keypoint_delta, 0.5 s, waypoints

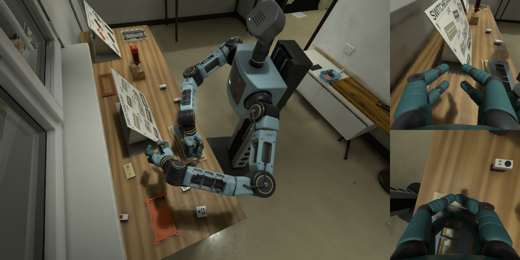R 78 856 457, 26 90 -35, -81 1 -58, 0, tips 19 -7 131, 19 7 130, -19 6 130, -19 -9 130. L -112 733 406, -46 53 71, 84 0 54, 22, tips 19 19 131, 19 -19 131, -19 -19 131, -19 19 131. Base. Camera 933, 7 81 58, 100 -9 0

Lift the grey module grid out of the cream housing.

R479471557604478513415476405t500444500i500556501m500557501r500446501 L500500500504500503496500498t500500501i500500500m500500500r500500500 B500500500
